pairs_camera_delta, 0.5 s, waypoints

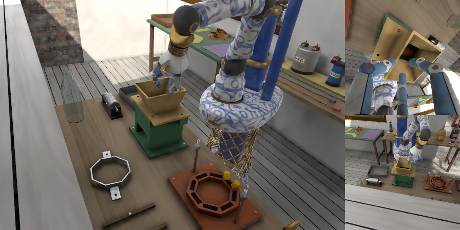R -19 -101 869, -22 61 76, -44 -76 48, 33, tips 0 -24 147, 21 12 147, -21 12 146. Camera 663, 6 -83 -55

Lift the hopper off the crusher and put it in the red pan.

position x=-2 y=+20 z=+18 grip=+1 thumb thumb_x=+0 thumb_y=+0 thumb_z=+0 index index_x=+0 index_y=+0 index_z=+0 middle middle_x=-1 middle_y=+0 middle_z=+0
